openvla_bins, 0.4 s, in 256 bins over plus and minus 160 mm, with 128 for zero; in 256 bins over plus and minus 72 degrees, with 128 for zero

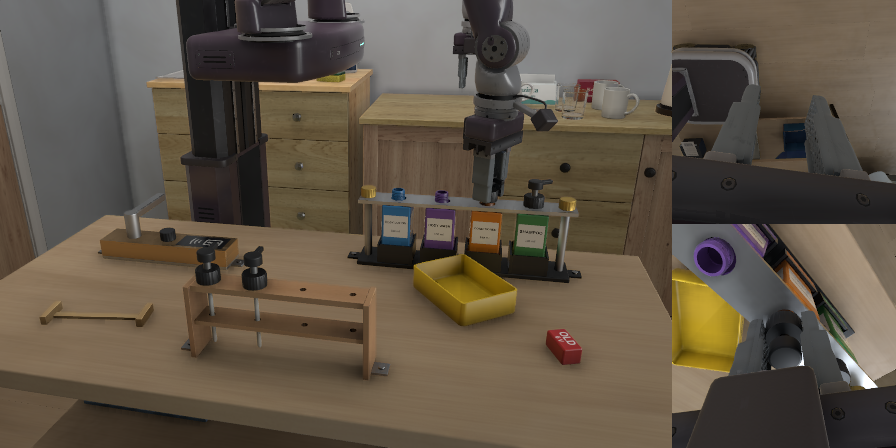R 243 -53 962, 1 92 40, 69 -29 66, 29. L 345 -357 1531, 2 93 38, 90 15 -42, 39. Base. Camera 453, -2 -93 -38

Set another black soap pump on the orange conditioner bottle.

125 128 127 128 128 128 65 128 128 128 128 128 128 104 128 128 128
